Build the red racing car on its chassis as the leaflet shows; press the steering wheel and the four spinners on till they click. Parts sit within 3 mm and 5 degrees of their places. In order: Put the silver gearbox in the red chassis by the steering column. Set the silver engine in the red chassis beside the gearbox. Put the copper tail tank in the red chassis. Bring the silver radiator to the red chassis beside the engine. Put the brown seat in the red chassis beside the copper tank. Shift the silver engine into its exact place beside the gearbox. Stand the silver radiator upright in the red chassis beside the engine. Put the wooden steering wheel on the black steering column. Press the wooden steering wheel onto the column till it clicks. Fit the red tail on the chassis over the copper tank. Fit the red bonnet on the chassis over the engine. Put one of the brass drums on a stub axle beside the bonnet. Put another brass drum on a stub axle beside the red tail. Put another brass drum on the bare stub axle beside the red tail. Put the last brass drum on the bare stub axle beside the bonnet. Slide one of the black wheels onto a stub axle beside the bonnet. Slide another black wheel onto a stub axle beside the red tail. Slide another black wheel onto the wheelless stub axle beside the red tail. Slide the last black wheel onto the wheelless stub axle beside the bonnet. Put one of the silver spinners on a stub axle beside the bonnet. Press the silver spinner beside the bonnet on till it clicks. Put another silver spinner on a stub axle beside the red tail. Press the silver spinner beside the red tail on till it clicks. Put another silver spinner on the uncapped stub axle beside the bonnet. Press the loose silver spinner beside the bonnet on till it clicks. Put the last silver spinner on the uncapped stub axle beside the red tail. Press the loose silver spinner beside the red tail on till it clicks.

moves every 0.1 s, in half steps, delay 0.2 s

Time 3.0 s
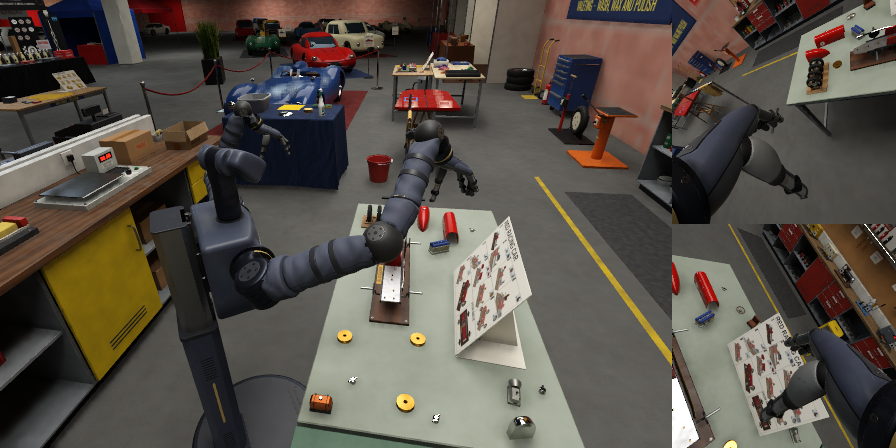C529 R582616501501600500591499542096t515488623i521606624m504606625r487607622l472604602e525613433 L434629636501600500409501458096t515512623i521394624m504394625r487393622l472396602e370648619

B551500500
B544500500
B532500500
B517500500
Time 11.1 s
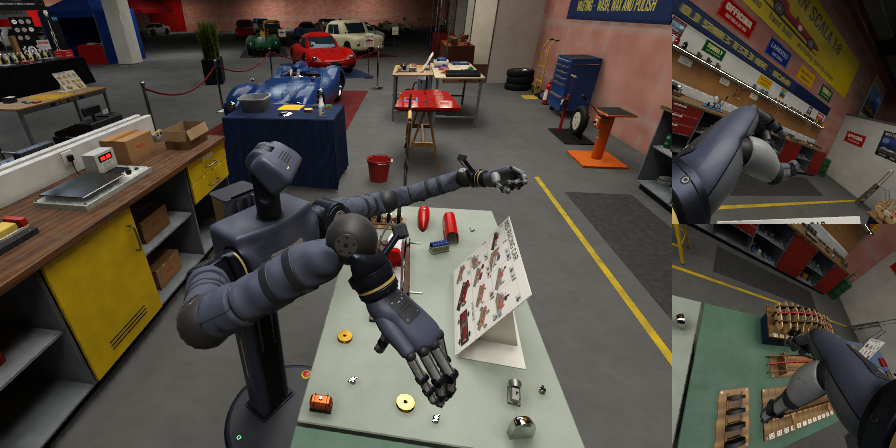C529 R526617350500600500576500435096t515488623i521606624m504606625r487607622l472604602e441613372 L640622523507510401418557500024t515480624i515426625m506457574r490459566l479461559e545664587

L471496377527500456500
L465498379529500456500
L460500383529502456500
L454502383531502455500
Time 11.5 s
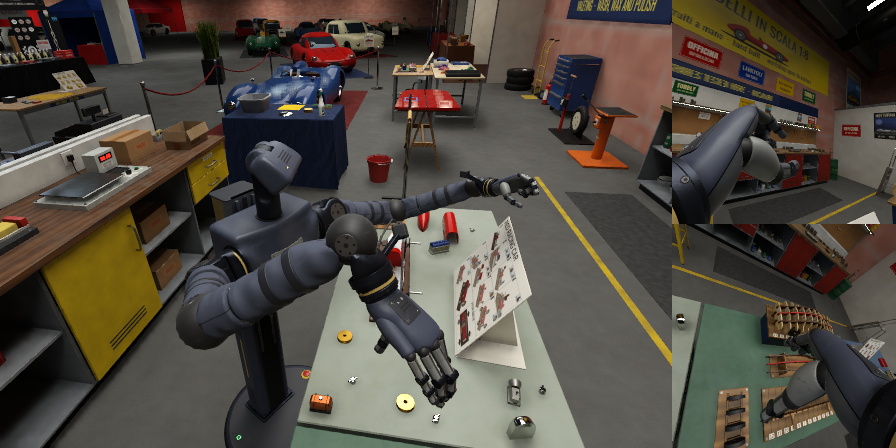C529 R526617350500600500576500435096t515488623i521606624m504606625r487607622l472604602e441613372 L635621493514525404444582513024t515480624i515426625m506457574r490459566l479461559e555670573

L450506384531502455500
L448508385531502457500e524488461
L449514387532504459500e524480461
L449518389533504461500
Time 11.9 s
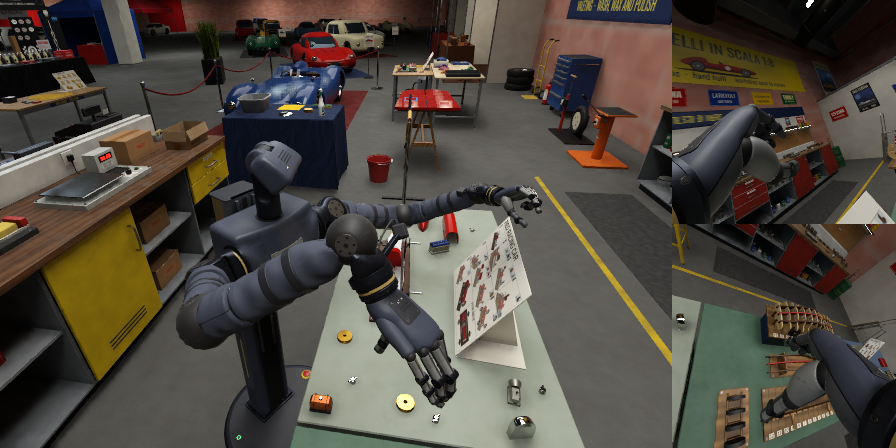C529 R526617350500600500576500435096t515488623i521606624m504606625r487607622l472604602e441613372 L627622471522538410470590531024t515480624i515426625m506457574r490459566l479461559e559670566

L451526388535502466500
L456536388535500475500
L463546392534498483500
L471558396536494493500
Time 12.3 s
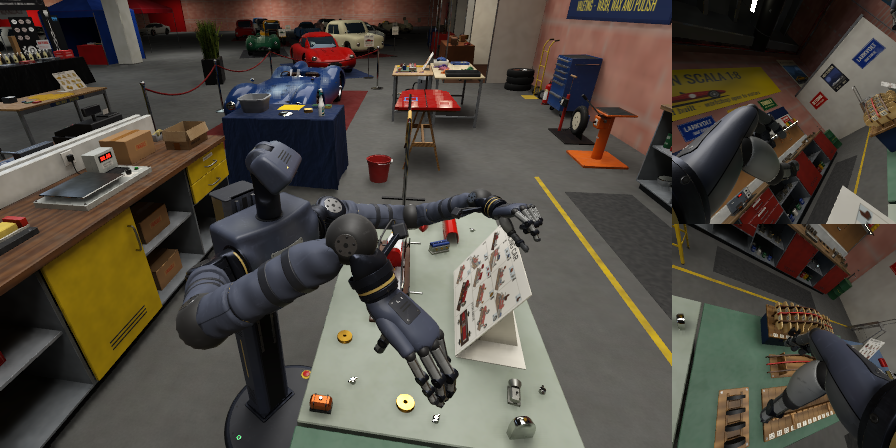C529 R526617350500600500576500435096t515488623i521606624m504606625r487607622l472604602e441613372 L616627446532553421495584554024t515480624i515426625m506457574r490459566l479461559e565665556

L480570403536488506500
L490582412536482519500
L498590422534476528500
L502594435529470534500
